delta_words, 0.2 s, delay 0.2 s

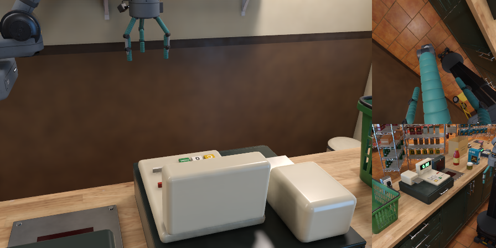R -135 295 1165, 0 100 0, 29 0 -96, 127. Camera 1469, 1 43 90, 100 -1 0

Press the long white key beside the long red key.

R right 7 down 11 near 58 tipnear 7 tipright 2 close 53
